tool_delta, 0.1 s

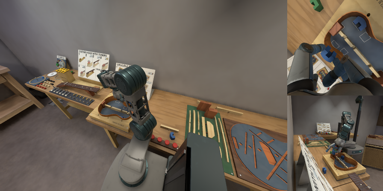R -146 572 548, 26 95 16, -91 18 37, 35, tips 0 -52 159, -24 0 99, 0 2 150, -99 0 153. Base. Head -69 43. Camera 694, 0 68 73, 100 0 0

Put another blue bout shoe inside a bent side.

R506505527500500500485t500515498i500500501m500484488r500500500 E500500
